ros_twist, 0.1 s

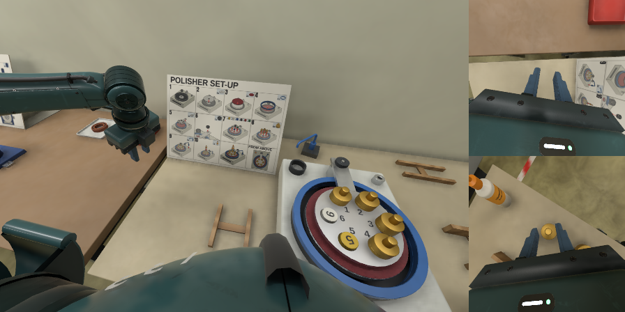R 194 -538 849, -37 -37 -85, -70 71 0, 34. L 391 345 933, 10 33 -94, 96 -26 1, 27. Base. Head 12 45. Camera 109 17 1265, 69 15 -71, 21 -98 0

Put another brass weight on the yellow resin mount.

right_twist: {linear: {x: 0.001, y: 0.000, z: 0.000}, angular: {x: -0.02, y: 0.04, z: -0.03}}
right_gripper: {position: 0.034}
left_twist: {linear: {x: 0.000, y: 0.000, z: 0.000}, angular: {x: 0.00, y: 0.00, z: 0.00}}
left_gripper: {position: 0.027}
cmd_vel: {linear: {x: 0.000, y: 0.000}, angular: {z: 0.00}}
head: {pan: 0.00, tilt: 0.00}
